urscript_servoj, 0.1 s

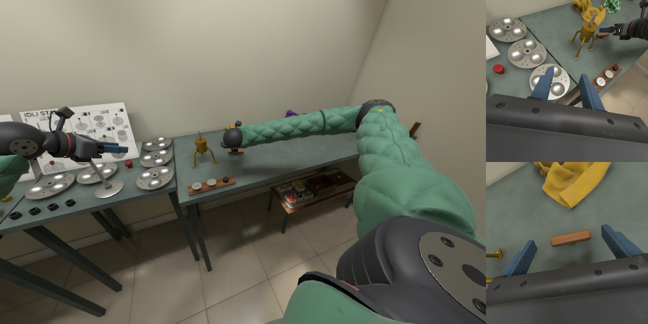R joints 95 63 -108 120 -146 80 98, 791 -411 78, 66 -40 -64, -52 -86 0, 109. L joints 55 40 -40 119 -108 66 4, 757 62 240, 43 -72 -54, -86 -52 0, 43. Torso joints 614. Camera 136 -49 537, 67 -42 -60, -53 -85 0
servoj([1.6623, 1.1056, -1.8780, 2.0857, -2.5517, 1.4000, 1.7129]) # right
rq_move(2) # right
servoj([0.9587, 0.7033, -0.7006, 2.0855, -1.8822, 1.1578, 0.0702]) # left
rq_move(155) # left
set_torso([0.614])

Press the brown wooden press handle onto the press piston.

servoj([1.6559, 1.1148, -1.8819, 2.0923, -2.5757, 1.3821, 1.7078]) # right
